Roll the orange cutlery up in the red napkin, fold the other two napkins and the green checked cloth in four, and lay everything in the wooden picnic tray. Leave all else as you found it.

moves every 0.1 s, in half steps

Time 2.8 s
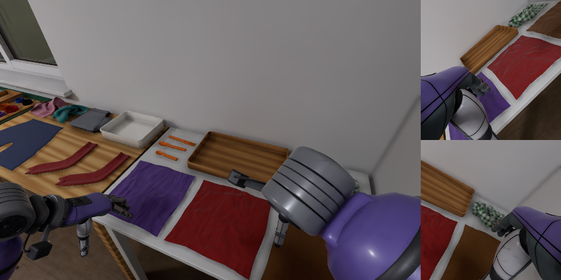C536 R532590311500600500559500581096t515488623i521606624m504606625r487607622e564558233 L431617321500600500441500419096t515512623i521394624m504394625r487393622e376617264

hold
B501501501
B504504502
B508509503
B512514505
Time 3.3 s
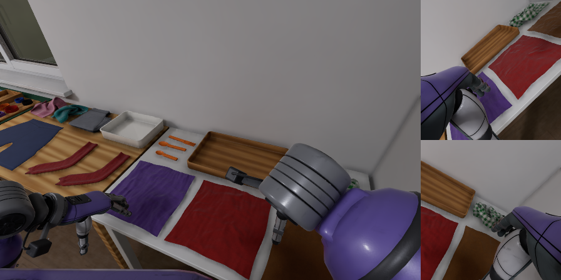C536 R531590313500600500559500581096t515488623i521606624m504606625r487607622e563558236 L430616323500600500441500419096t515512623i521394624m504394625r487393622e375617266

B516518507
B520522510
B523525511
B526529512
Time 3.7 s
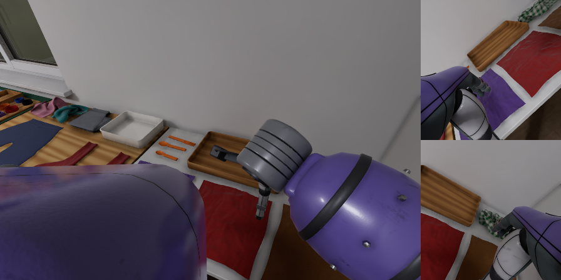C536 R525590327500600500556500583096t515488623i521606624m504606625r487607622e559558250 L424616334500600500444500417096t515512623i521394624m504394625r487393622e370617276

B528532513
B530534514
B531535514
B533537515
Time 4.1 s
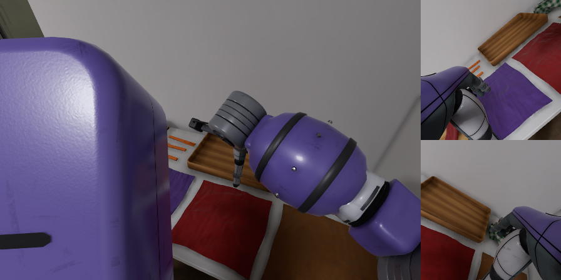C536 R515590349500600500553500585096t515488623i521606624m504606625r487607622e552558273 L414617351500600500447500415096t515512623i521394624m504394625r487393622e362617291

B534538516
B534539516
B534538516
B533537516
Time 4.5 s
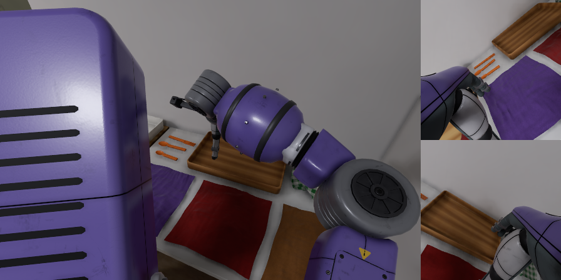C536 R502590373500600500549500587096t515488623i521606624m504606625r487607622e543558299 L401617370500600500451500413096t515512623i521394624m504394625r487393622e352617307

B531535515
B530535514
B529532513
B526529512
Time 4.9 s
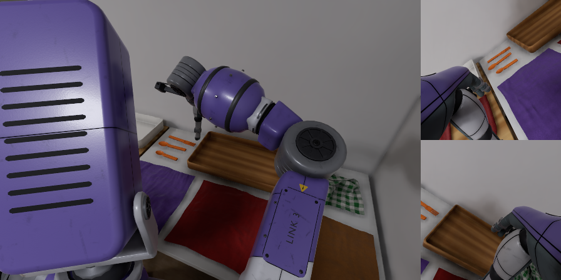C536 R490590393500600500545500589096t515488623i521606624m504606625r487607622e534558321 L389617386500600500455500411096t515512623i521394624m504394625r487393622e343617321

B523525511
B520522509
B516518507
B512514505
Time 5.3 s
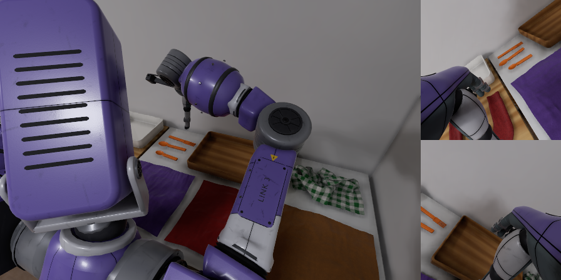C536 R481590407500600500543500590096t515488623i521606624m504606625r487607622e527558336 L380617397500600500457500410096t515512623i521394624m504394625r487393622e337617331

B508509504
hold
hold
hold
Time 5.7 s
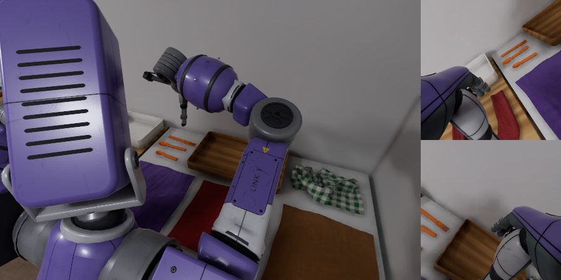C536 R479590410500600500542500591096t515488623i521606624m504606625r487607622e526558339 L378617399500600500458500409096t515512623i521394624m504394625r487393622e335617333

hold
hold
hold
hold
Lm500501500r500501500
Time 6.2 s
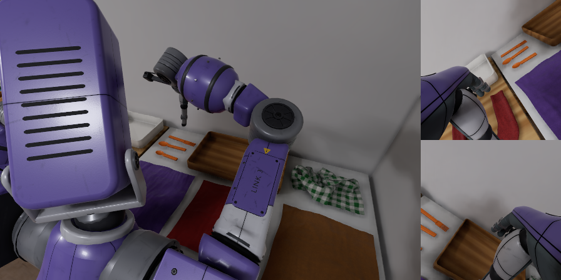C536 R479590410500600500542500591096t515488623i521606624m504606625r487607622e526558339 L378617399500600500458500409096t515512623i521394624m504394625r487393622e335617333

R505502496500498500500t500506501i500494501m500494500r500494500 L504502505t500494501i500506501m500506500r500506500
R511504491500494500500t500511501i500489501m500488500r500488500 L512504512t500489501i500511501m500512500r500512500
R525510481500488500500t500511501i500488501m500488500r500488500 L525506522t500488501i500512501m500512500r500512500
R534514473500482500500t500512500i500488500m500488500r500488500 L535508531t500487500i500512500m500512500r500512500
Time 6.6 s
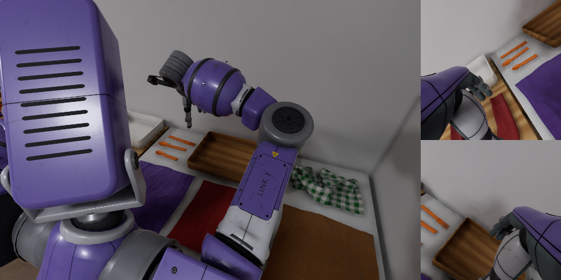C536 R483592407500600500536500593079t515499624i521593626m504594625r488594622e530559337 L382618403500600500458500409078t515500624i521407626m504406625r488406622e335615335

R546516465500478500500t500512500i500489500m500488500r500488500 L544512542500502500500t500488500i500511500m500512500r500512500
R556520457500474500500t500512500i500489500m500488500r500488500 L554514551t500488500i500511500m500512500r500512500
R561524453498470501500t500511500i500490500m500489500r500489500 L560516555t500488500i500511500m500512500r500512500
R562524452498468501500t500510500i500495500m500498500r500495500 L561516557502502499500t500489500i500511500m500511500r500511500
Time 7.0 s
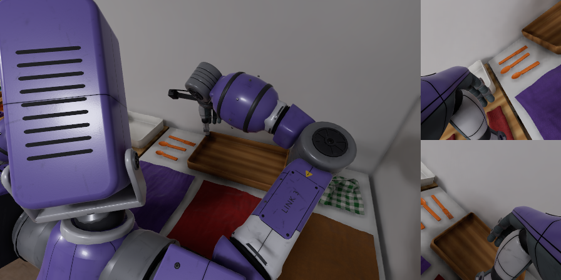C536 R495596397500600500516500599050t515514624i521579626m504580625r488579622e545565327 L394621413500600499457499410048t515485624i521422626m504422625r488422622e334605343

R562524452500468500500t500499500i500499500m500499500 L562516559t500497500i500502500m500501500r500505500
R563524450500468500500t500501500i500498500m500497500r500499500 L562516559t501484497i500509498m500505499r500504500
R563524450498468501500t501513498i500490499m500494499 L562518559502502499500t500499500i500503500m500503500
R562524452498470501500t500502500i500498500m500498500 L562518559t500494499i500506499m500504499
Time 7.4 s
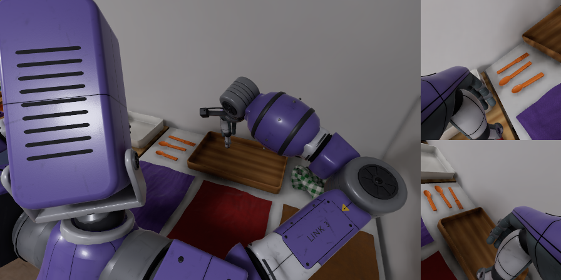C536 R508601387500600500493500600038t516522624i521573625m504576625r488578622e559573312 L407624426499600500456499410033t515476624i521429625m504427625r488427622e337583354

R562524452500470500500r500499500 L562516559t501482495i500512497m500507498e556402561
R562524452500470500500 L562516559t500502500i500499500m500500501
R562524452498470501500 L563516556502502499500m500498501
R561524453498470501500 L561514557t499513503i500492502m500497501
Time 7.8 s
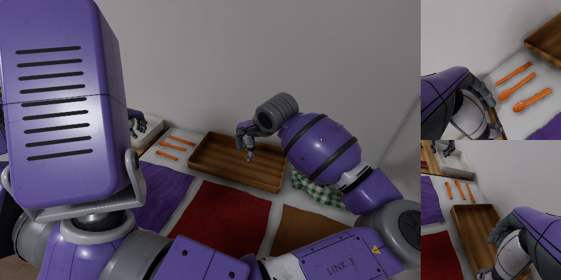C536 R521607376500600500471500596045t515517624i521576626m504577625r488578622e567580295 L420628438499600500455499411032t515476623i521429625m504428625r488427622e351564368

R548520460500474500500 L553514549501502497500
R530512474500482500500e505540476 L546514542
R513506490e500544500 L537512537
Re499522507 L523510525
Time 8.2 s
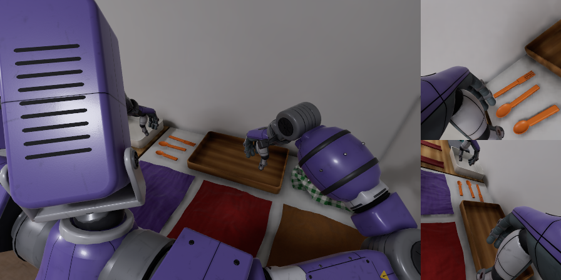C536 R527609371500600501460499592045t515517624i521576626m504577625r488577622e569587287 L429631447500600500454500411036t515479624i521428625m504428625r488427622e364560376

hold
hold
L500496500
hold
